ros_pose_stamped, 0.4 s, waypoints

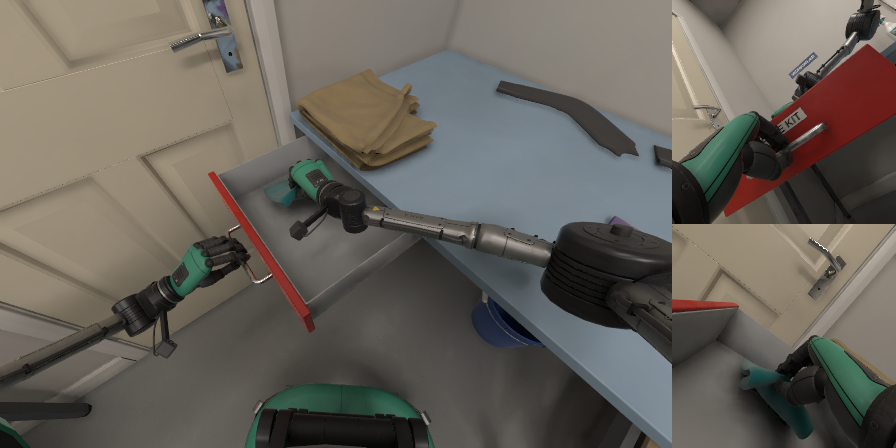R 608 130 746, 46 38 -80, 62 51 59, 2, tips 15 35 124, 22 52 126, 3 53 128, -12 48 122, -28 49 109. L 431 231 701, 58 -67 -47, -29 37 -88, 0, tips 15 -41 123, 21 -55 125, 5 -55 124, -14 -58 121, -28 -55 109. Base. Head 3 42. Camera 174 4 1205, 58 4 -81, 5 -100 -1
right_pose: {position: {x: 0.6081, y: 0.1296, z: 0.7455}, orientation: {x: 0.406, y: 0.858, z: 0.283, w: 0.134}}
right_gripper: {position: 0.0022}
right_thumb: {thumb_x: 0.0146, thumb_y: 0.0354, thumb_z: 0.1240}
right_index: {index_x: 0.0220, index_y: 0.0521, index_z: 0.1262}
right_middle: {middle_x: 0.0033, middle_y: 0.0531, middle_z: 0.1280}
right_ring: {ring_x: -0.0124, ring_y: 0.0475, ring_z: 0.1220}
right_little: {little_x: -0.0276, little_y: 0.0487, little_z: 0.1093}
left_pose: {position: {x: 0.4307, y: 0.2309, z: 0.7006}, orientation: {x: -0.289, y: 0.807, z: -0.480, w: 0.188}}
left_gripper: {position: 0.0000}
left_thumb: {thumb_x: 0.0151, thumb_y: -0.0410, thumb_z: 0.1227}
left_index: {index_x: 0.0209, index_y: -0.0548, index_z: 0.1246}
left_middle: {middle_x: 0.0050, middle_y: -0.0551, middle_z: 0.1242}
left_ring: {ring_x: -0.0138, ring_y: -0.0576, ring_z: 0.1214}
left_little: {little_x: -0.0280, little_y: -0.0555, little_z: 0.1089}
base: {forward: 0.0000, left: 0.0000, turn_left: 0.000}
head: {pan: 0.054, tilt: 0.733}

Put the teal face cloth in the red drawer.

right_pose: {position: {x: 0.5913, y: 0.1149, z: 0.7268}, orientation: {x: 0.407, y: 0.871, z: 0.248, w: 0.119}}
right_gripper: {position: 0.0002}
right_thumb: {thumb_x: 0.0208, thumb_y: 0.0780, thumb_z: 0.0999}
right_index: {index_x: 0.0175, index_y: 0.0233, index_z: 0.1110}
right_middle: {middle_x: 0.0054, middle_y: 0.0347, middle_z: 0.1174}
right_ring: {ring_x: -0.0123, ring_y: 0.0472, ring_z: 0.1218}
right_little: {little_x: -0.0275, little_y: 0.0487, little_z: 0.1093}
left_pose: {position: {x: 0.4304, y: 0.2315, z: 0.7006}, orientation: {x: -0.290, y: 0.806, z: -0.482, w: 0.184}}
left_thumb: {thumb_x: 0.0190, thumb_y: -0.0750, thumb_z: 0.1037}
left_index: {index_x: 0.0193, index_y: -0.0337, index_z: 0.1146}
left_middle: {middle_x: 0.0050, middle_y: -0.0467, middle_z: 0.1196}
left_ring: {ring_x: -0.0131, ring_y: -0.0531, ring_z: 0.1197}
left_little: {little_x: -0.0273, little_y: -0.0524, little_z: 0.1081}
head: {pan: 0.054, tilt: 0.731}
